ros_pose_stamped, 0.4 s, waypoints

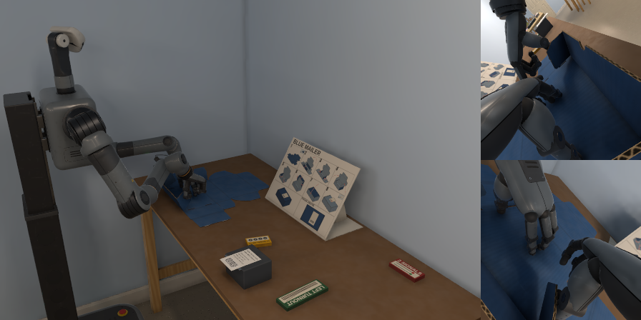R 500 -11 841, -4 -3 -100, 94 32 -5, 28, tips 17 16 108, 27 77 109, 6 44 75, -13 40 67. L 511 125 816, 15 -1 -99, -11 99 -3, 96, tips 17 13 121, 29 -105 124, 6 -107 125, -18 -107 121. Base. Camera -111 -1750 1759, 40 83 -38, 90 -44 -2
right_pose: {position: {x: 0.5000, y: -0.0108, z: 0.8406}, orientation: {x: -0.581, y: -0.813, z: 0.026, w: 0.009}}
right_gripper: {position: 0.0281}
right_thumb: {thumb_x: 0.0168, thumb_y: 0.0159, thumb_z: 0.1078}
right_index: {index_x: 0.0268, index_y: 0.0773, index_z: 0.1091}
right_middle: {middle_x: 0.0056, middle_y: 0.0437, middle_z: 0.0748}
right_ring: {ring_x: -0.0131, ring_y: 0.0405, ring_z: 0.0667}
left_pose: {position: {x: 0.5108, y: 0.1246, z: 0.8161}, orientation: {x: -0.054, y: 0.996, z: -0.010, w: 0.073}}
left_gripper: {position: 0.0960}
left_thumb: {thumb_x: 0.0169, thumb_y: 0.0127, thumb_z: 0.1215}
left_index: {index_x: 0.0290, index_y: -0.1053, index_z: 0.1237}
left_middle: {middle_x: 0.0056, middle_y: -0.1073, middle_z: 0.1252}
left_ring: {ring_x: -0.0180, ring_y: -0.1068, ring_z: 0.1207}
base: {forward: 0.0000, left: 0.0000, turn_left: 0.000}

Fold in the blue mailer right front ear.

right_pose: {position: {x: 0.4987, y: 0.0071, z: 0.8149}, orientation: {x: -0.628, y: -0.778, z: 0.026, w: 0.010}}
right_gripper: {position: 0.0284}
right_thumb: {thumb_x: 0.0174, thumb_y: 0.0156, thumb_z: 0.1083}
right_index: {index_x: 0.0272, index_y: 0.0774, index_z: 0.1091}
right_middle: {middle_x: 0.0056, middle_y: 0.0437, middle_z: 0.0749}
right_ring: {ring_x: -0.0131, ring_y: 0.0405, ring_z: 0.0660}
left_pose: {position: {x: 0.5101, y: 0.1245, z: 0.7983}, orientation: {x: -0.057, y: 0.997, z: 0.005, w: 0.061}}
left_thumb: {thumb_x: 0.0188, thumb_y: 0.0078, thumb_z: 0.1226}
left_index: {index_x: 0.0291, index_y: -0.1048, index_z: 0.1242}
left_middle: {middle_x: 0.0056, middle_y: -0.1090, middle_z: 0.1254}
left_ring: {ring_x: -0.0181, ring_y: -0.1065, ring_z: 0.1207}
